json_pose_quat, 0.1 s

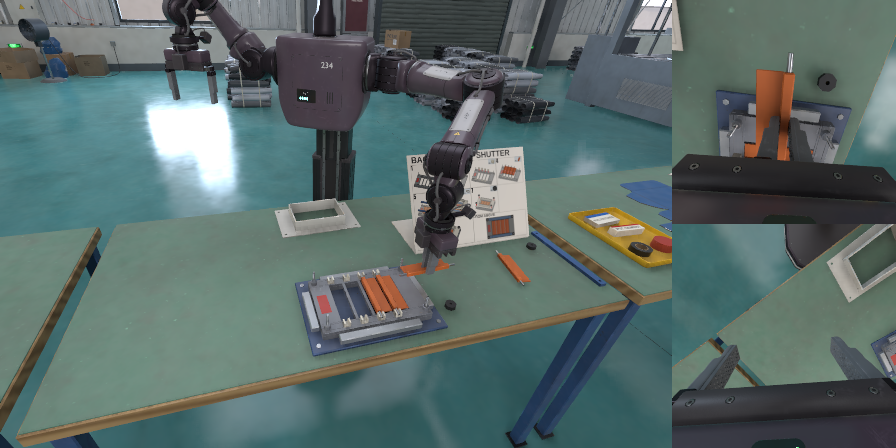R 344 -293 1213, 0 0 -100, 0 100 0, 110. L 507 413 894, 0 0 -100, 84 55 0, 11. Base. Camera 1224 345 1449, -82 -20 -54, -26 97 3
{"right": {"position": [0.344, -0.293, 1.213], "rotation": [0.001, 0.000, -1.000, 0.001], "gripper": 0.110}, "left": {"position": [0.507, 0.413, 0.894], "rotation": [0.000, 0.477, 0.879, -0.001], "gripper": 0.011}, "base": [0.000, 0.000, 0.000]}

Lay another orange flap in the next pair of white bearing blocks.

{"left": {"position": [0.518, 0.394, 0.896], "rotation": [-0.001, 0.548, 0.836, -0.002], "gripper": 0.000}}
